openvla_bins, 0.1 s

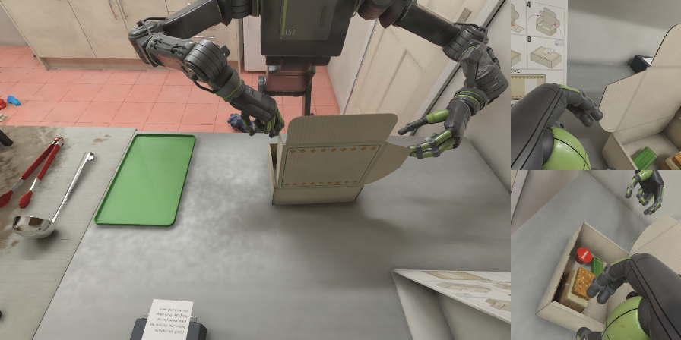R 17 -102 640, 6 64 77, 100 0 -8, 36, tips 15 21 124, 24 72 126, 6 72 125, -10 40 66, -22 39 59. L 374 -72 597, -81 36 47, 9 -71 69, 57, tips 15 -11 124, 24 -83 125, 7 -83 125, -10 -40 66, -21 -39 59. Base. Camera 588, 1 -63 -77

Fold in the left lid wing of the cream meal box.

133 137 139 128 126 123 95 128 128 128 128 128 128 128 128 128 128 128 128 128 128 128 129 142 119 132 117 128 152 128 128 128 128 128 128 128 128 128 128 128 128 128 128 128 128 128 128
